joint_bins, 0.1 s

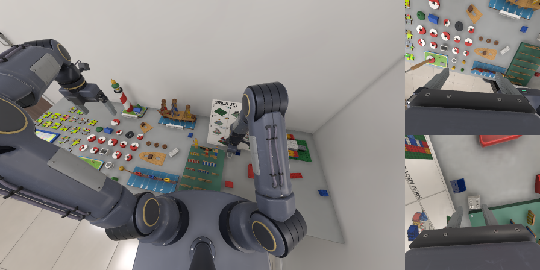R joints -27 59 -30 106 15 23 101, 445 -146 53, 0 0 -100, -97 26 0, 46. L joints 10 12 -16 77 -15 83 -24, 416 455 397, 0 0 -100, 0 -100 0, 110. Torso joints 563. Base. Camera 45 5 805, 56 3 -83, 6 -100 0

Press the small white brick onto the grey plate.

128 128 128 128 128 128 128 106 128 128 128 128 128 128 128 255 128 128 128 128
